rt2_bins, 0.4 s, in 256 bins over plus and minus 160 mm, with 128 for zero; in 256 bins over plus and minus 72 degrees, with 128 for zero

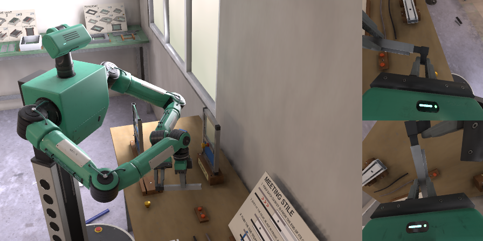R 608 -2 181, 14 -13 -98, -32 93 -17, 19. L 496 -14 150, 31 -66 -69, -93 -35 -9, 14. Base. Camera 1169 -1200 1253, -37 78 -50, 91 42 -1

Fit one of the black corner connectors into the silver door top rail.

0 128 128 128 128 128 128 254 139 132 129 128 128 128 254 128 128 128
